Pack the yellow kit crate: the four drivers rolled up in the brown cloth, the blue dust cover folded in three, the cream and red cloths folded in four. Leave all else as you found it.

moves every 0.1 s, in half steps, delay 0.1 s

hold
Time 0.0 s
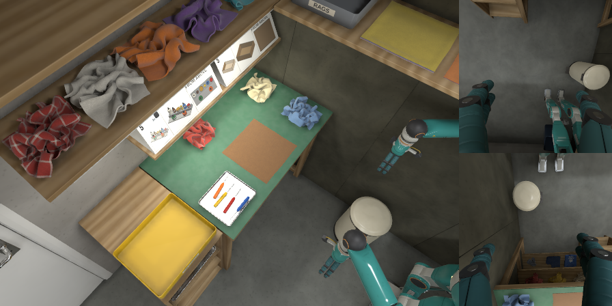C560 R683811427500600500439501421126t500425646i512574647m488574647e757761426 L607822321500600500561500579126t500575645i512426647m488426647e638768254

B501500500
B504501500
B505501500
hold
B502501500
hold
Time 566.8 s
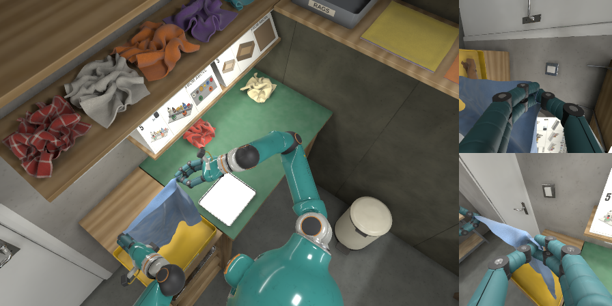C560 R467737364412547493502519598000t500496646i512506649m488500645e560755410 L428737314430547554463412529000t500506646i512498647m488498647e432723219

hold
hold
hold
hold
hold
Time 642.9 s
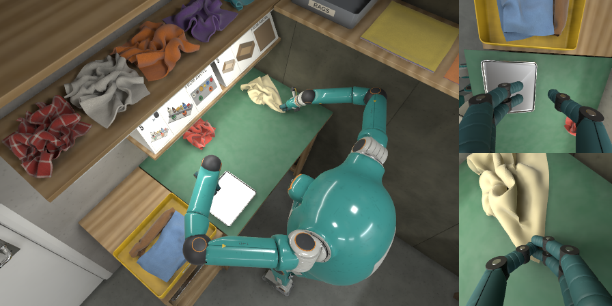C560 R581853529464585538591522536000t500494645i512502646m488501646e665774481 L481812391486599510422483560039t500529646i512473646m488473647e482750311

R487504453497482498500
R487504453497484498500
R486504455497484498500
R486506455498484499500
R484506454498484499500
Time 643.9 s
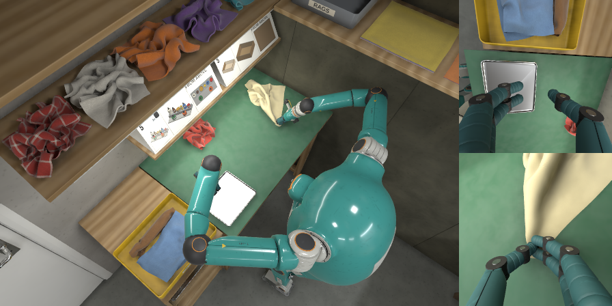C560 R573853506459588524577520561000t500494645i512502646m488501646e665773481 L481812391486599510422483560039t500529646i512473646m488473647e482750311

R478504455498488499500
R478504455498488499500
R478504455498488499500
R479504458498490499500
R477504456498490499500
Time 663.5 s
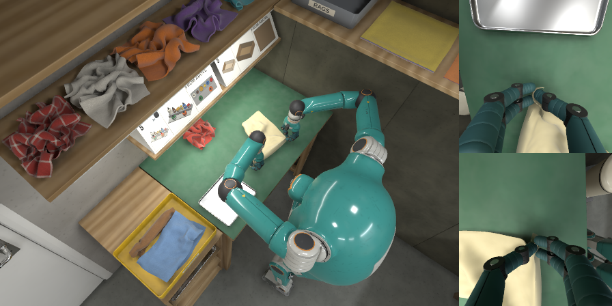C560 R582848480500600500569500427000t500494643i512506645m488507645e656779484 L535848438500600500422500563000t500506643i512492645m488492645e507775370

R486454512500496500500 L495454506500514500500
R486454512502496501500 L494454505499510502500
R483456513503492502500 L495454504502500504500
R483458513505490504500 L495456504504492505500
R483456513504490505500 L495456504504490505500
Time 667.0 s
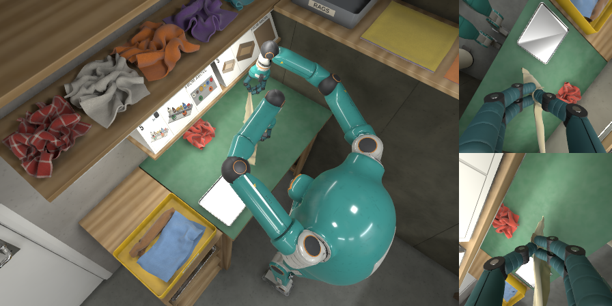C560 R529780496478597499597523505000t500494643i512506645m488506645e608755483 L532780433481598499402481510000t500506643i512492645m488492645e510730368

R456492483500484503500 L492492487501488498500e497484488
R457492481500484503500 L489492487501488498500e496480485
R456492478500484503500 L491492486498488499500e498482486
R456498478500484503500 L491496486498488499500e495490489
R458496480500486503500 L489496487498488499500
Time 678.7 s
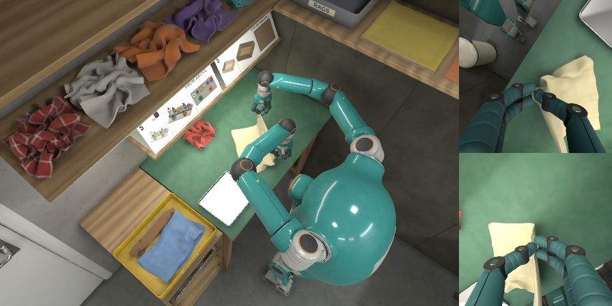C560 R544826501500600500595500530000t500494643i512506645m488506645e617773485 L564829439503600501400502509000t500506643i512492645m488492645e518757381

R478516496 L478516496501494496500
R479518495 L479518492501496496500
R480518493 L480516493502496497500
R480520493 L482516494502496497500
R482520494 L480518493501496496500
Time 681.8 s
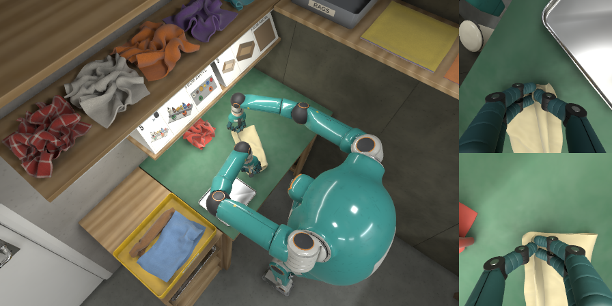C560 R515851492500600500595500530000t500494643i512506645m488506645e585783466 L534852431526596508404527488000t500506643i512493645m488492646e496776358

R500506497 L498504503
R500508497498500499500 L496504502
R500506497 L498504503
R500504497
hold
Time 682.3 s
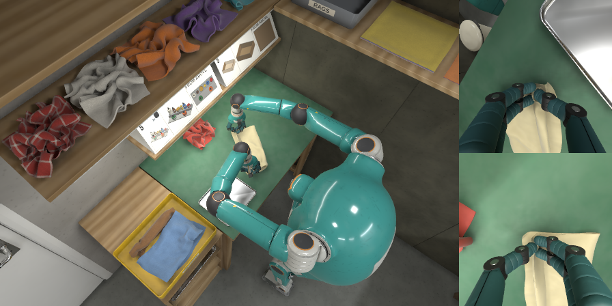C560 R515853492500600500595500530000t500494643i512506645m488506645e584783466 L534853431527596508405527488000t500506643i512493645m488492646e496777358

hold
hold
R503500502t500510495i500492497m500492496 L502500501t500489495i500508496m500510496
R506500502t500502499i500499500m500498499 L505500504t500497498i500503498m500504498
R506500502t500490502i500510502m500509501 L506500505t500510502i500491501m500492501
R506502502t500486502i500513501m500512501 L506498502t500514502i500488501m500489501
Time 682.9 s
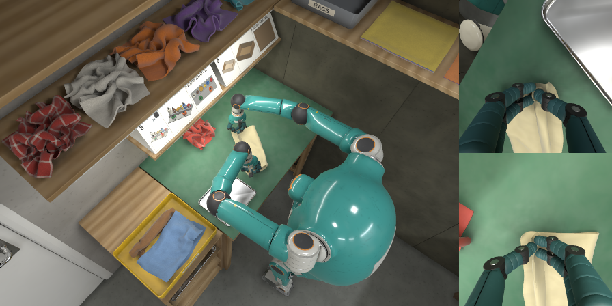C560 R516853492500600500595500530000t500493643i512506645m488507645e585784466 L534853432527596508405527488000t500506644i512492645m488492646e497777358

Rt500485502i500514501m500514501 Lt500516502i500487502m500488501
R502500501t500492501i500508501m500508501 L500500500t500509501i500493501m500493501
Ri500503501m500503501 Lt500503500
hold
Rt500501500
R498500499t500501500
R492500497 L492500497499500504500
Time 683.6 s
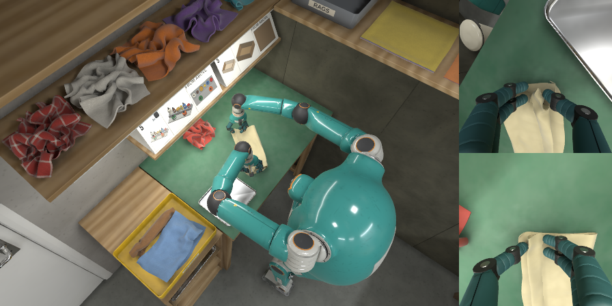C560 R517853492500600500595500530023t500479646i512520647m488519647e586784467 L535853432527596508405527488023t500520645i512481647m488480647e497777359

R485500494t500499500i500501500m500501500 L485500494499502509500t500501500i500499500m500499499
R473498490 L474500491496502512500
R465496487500500503500t500497500i500502500m500502500 L467498491494500515500t500503500i500498500m500498500
R469488488499500504500t500498500 L471488492494500518500t500502500
R479480492499500504500t500498500i500502500m500502500 L479480495494500518500t500502500i500498500m500498500
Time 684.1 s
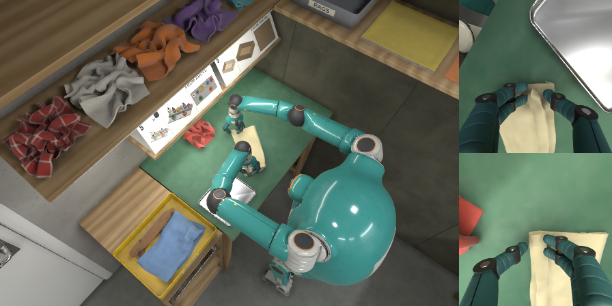C560 R511853490499600500595501530025t500479646i512520647m488520647e579782462 L530853430518598506402519489024t500521645i512480647m488480646e497774359

R490470497 L491470499494500518500
R498464499t500499500m500502500 L502464501494500515500t500502500m500498500
R502460501t500499500 L504460501496500512500t500501500i500499500m500499500
R504460501499502502500t500498500i500501500 L504460501497502510500t500502500i500498500m500498500
R507462500499512502500 L506462502496508509500m500499500
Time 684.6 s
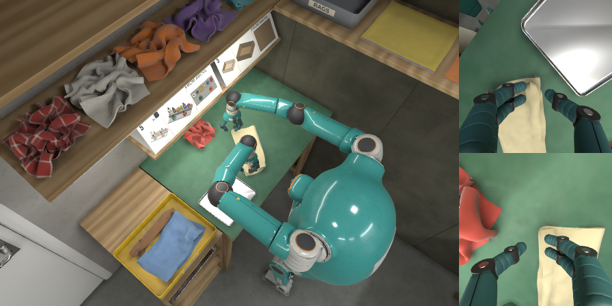C560 R508844489497600499595503530029t500477646i512522647m488523647e579779463 L527844430503600501401503488029t500524645i512478647m488477647e498765362

R510462503499520502500i500502500m500501500 L509462504497516508500m500498500
R513464502497524500500 L513462507498520506500t500501500m500499500
R516464502496524502500t500499500m500502500e526498521 L517464507496518505500t500501500i500499500m500499500
R519466501496522502500 L520466510498518503500
R522466504499522502500t500499500i500501500 L519466511498518503500t500501500i500499500m500499500
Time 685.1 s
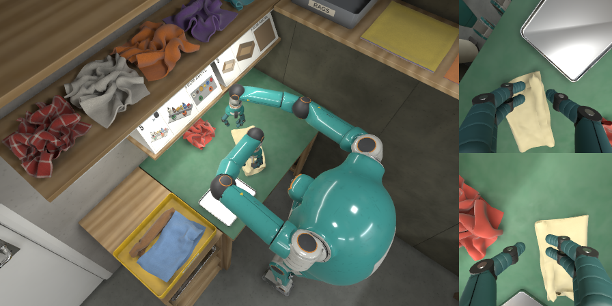C560 R511834489495600498599505513032t500475646i512524647m488524647e586776469 L530834431496600499400496501032t500525645i512476647m488476647e501758366

R523466502499520502500 L519466511498516503500
R523468502497518500500t500499500i500501500 L519468511498514503500t500501500i500499500m500499500
R522468501496518502500 L522468511498514503500
R522468501498518503500 L519468511498514503500
R519474501499514502500 L516476509499512502500
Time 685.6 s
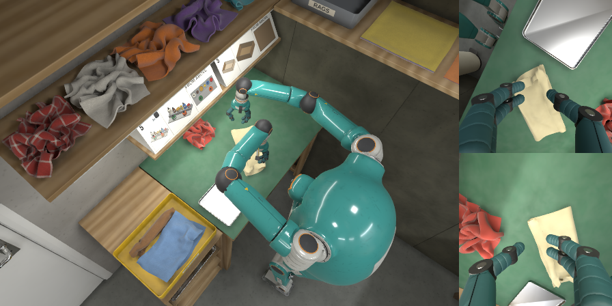C560 R517825490493600498600507494035t500474646i512525647m488525647e594774475 L535825434493600498402493516034t500526645i512475647m488475647e505753370

R512482501498508499500 L513482507499508502500
R504492501498504499500
R502496501
hold
hold
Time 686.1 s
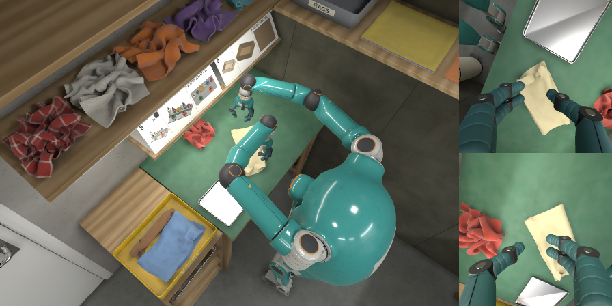C560 R520821490492600498599508486035t500473646i512525647m488525647e597773477 L537821435491600497403492523035t500527645i512475647m488475647e508750372

hold
B503495500
B508487500
B511480500
B512478500
B510482500
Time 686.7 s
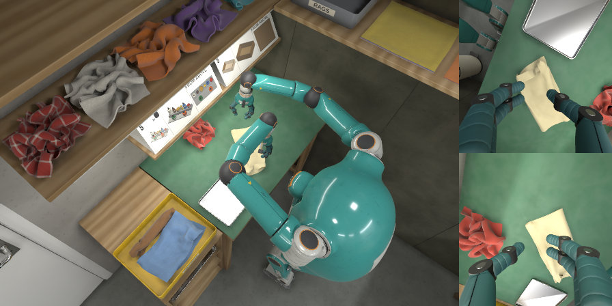C560 R521820495492600498599508486035t500473646i512525647m488525647e598773483 L538821440492600498403492522035t500527645i512475647m488475647e508750377

B505491500
hold
hold
hold
hold
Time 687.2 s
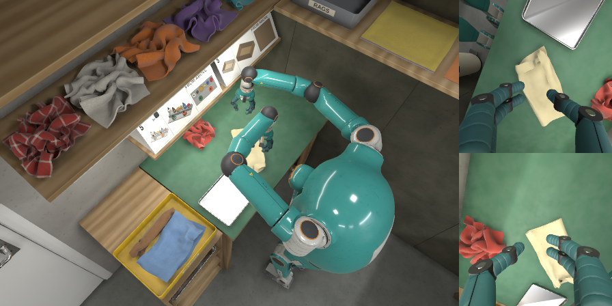C560 R522820501492600498599508486035t500473646i512525647m488525647e599773488 L539821446491600497403492523035t500527645i512475647m488475647e509750383

hold
hold
hold
R507502490500506500500t500499500i500501500m500501500 L496502502500506500500t500501500i500499500m500499500
R516506482498512499500 L490506507500512497500
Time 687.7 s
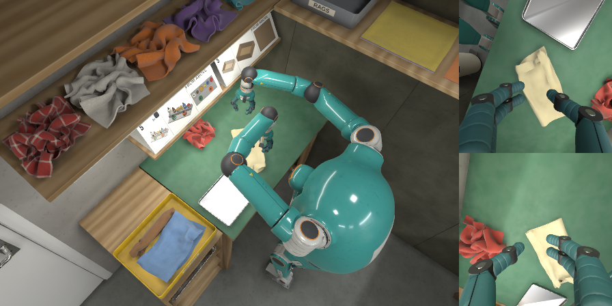C560 R522820501492600498599508486035t500473646i512525647m488525647e599773488 L539821446491600497403492523035t500527645i512475647m488475647e509750383

R527510473498518499500 L483510513501516496500
R531510463497524498500 L481510516501522496500
R534512460497528498500 L479510515501524496500
R534512460496528499500t500499500i500501500m500501500 L479512515501526496500t500501500i500499500m500499500
R535512461496528499500 L478512516501526496500
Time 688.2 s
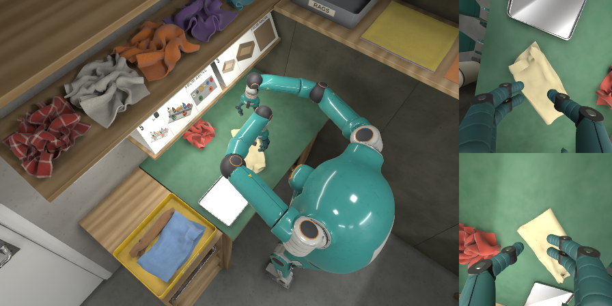C560 R529823493493600498595506468037t500472646i512526647m488526647e606777491 L535823449495600499408496539036t500527645i512474647m488474647e508753383

R534512460497528498500i500502500m500502500 L478512516501526496500
R534514460495528496500t500499500 L478512516502528497500t500501500m500499500
R534514460494530498500 L479514515502528497500i500499500m500499500
R534512463497532498500 L479514515501530496500
R531512463497532498500t500499500 L479514515501530496500t500501500i500499500m500499500
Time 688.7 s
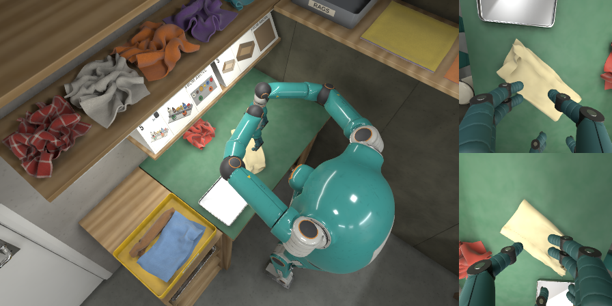C560 R538826482493600496582504443040t500471646i512528647m488528647e615782493 L529826454498600500421499561039t500529645i512473647m488473647e508757383

R527514465494532498500 L482512514501530496500m500499500
R526516467494532498500t500499500i500501500m500501500 L483512513502530494500t500501500i500499500m500499500
R524514470497532498500 L485512511502530494500m500499500
R520512475497532498500t500499500 L486514509501528496500t500501500i500498500m500499500
R516512477495532496500 L489514509501530496500
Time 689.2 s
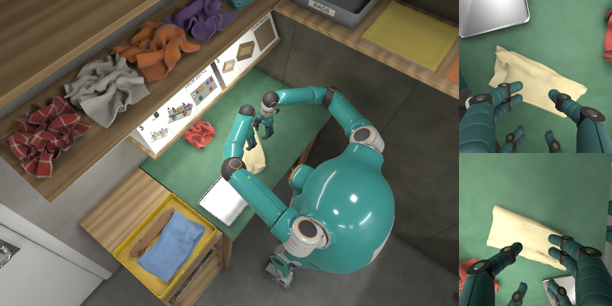C560 R546830472493600495561501421041t500470646i512528647m488528647e621786493 L524830457504600501441502581041t500530645i512472647m488472647e509761384

R511514481495532496500t500499500i500501500m500501500 L491514509501530496500t500501500m500499500
R509514484497532498500 L494512505501530496500m500499500
R504516488496530499500 L495514504501528496500
R498524489497522500500i500501499m500501499 L498524503501520496500
R493538490498512499500 L502538504501510498500
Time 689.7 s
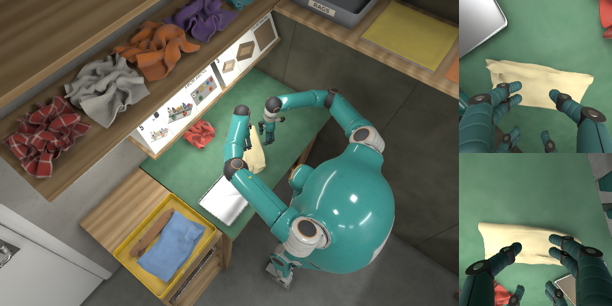C560 R549834468493600494535497406043t500469646i512529647m488529647e623789492 L522834459508600499466504594043t500531645i512470647m488471647e512765386

R489546492 L506546505500504500500
R485548494 L509548504
R488540499 L512540504
R490528503 L510528500
R495514504 L507514500
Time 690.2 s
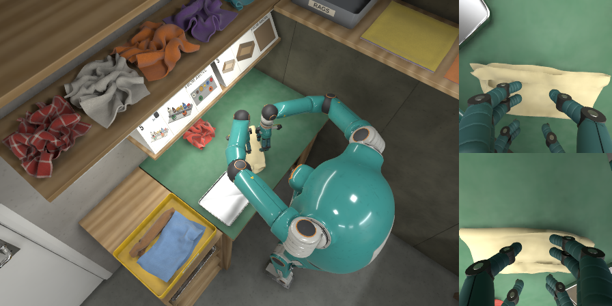C560 R546845466493600493530496405044t500469646i512530646m488530646e621795490 L524845460510600499471504596043t500531645i512470647m488470647e515772388

hold
hold
hold
R498504499 L498504499
R498508499 L498508499
R497514498 L497514500
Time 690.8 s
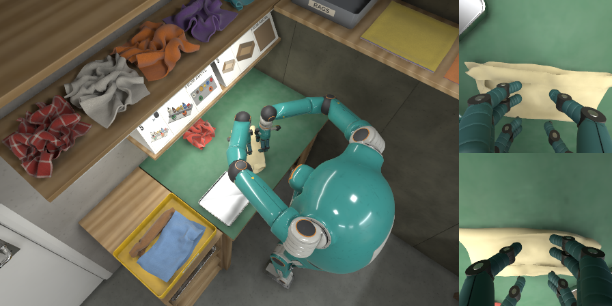C560 R545847466493600494530496405044t500469646i512530646m488530646e621796489 L525847460509600499471504596043t500531645i512470647m488470647e516773388

R496518499 L497518500
R497520500500502500500 L497520498
R497518500 L497520498
R498516499 L497516500
R498512499 L499510502
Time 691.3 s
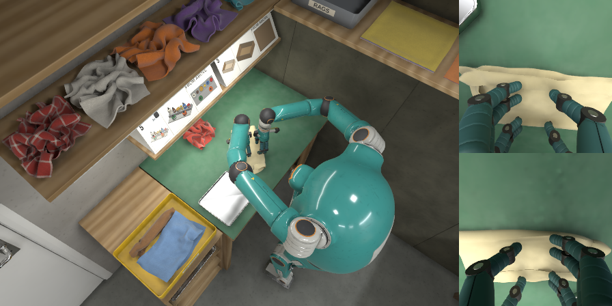C560 R544852466493600494529496405044t500469646i512530646m488530646e620798488 L524852460509600499471504595043t500531645i512470647m488470647e516776388

L500506500
Ri500501501
Ri500502501
hold
Ri500503501
Ri500503501
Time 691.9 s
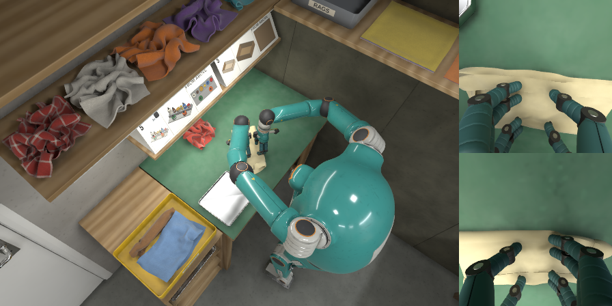C560 R544853466493600494530496405043t500469646i512528646m488530646e620799488 L524853460509600499471504596043t500531645i512470647m488470647e517777388

Ri500503501 L500498500
Ri500503501
Ri500503501 L500498500
Ri500504501
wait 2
R500502500
R500504500 L500502500
R500506500i500503500 L500504500
